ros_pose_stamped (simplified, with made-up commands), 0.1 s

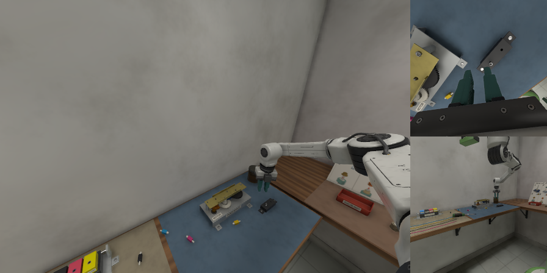R 552 -529 1001, 0 0 -100, -90 -44 0, 22. Base. Camera 493 117 1531, 51 -78 -37, -84 -55 0
pose: {position: {x: 0.5522, y: -0.5293, z: 1.0014}, orientation: {x: -0.848, y: 0.530, z: -0.002, w: 0.001}}
gripper: {position: 0.0224}
base: {forward: 0.0000, left: 0.0000, turn_left: 0.000}

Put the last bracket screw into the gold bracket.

pose: {position: {x: 0.5326, y: -0.5287, z: 0.9898}, orientation: {x: -0.941, y: 0.338, z: 0.000, w: -0.001}}
base: {forward: -0.0001, left: 0.0000, turn_left: 0.000}
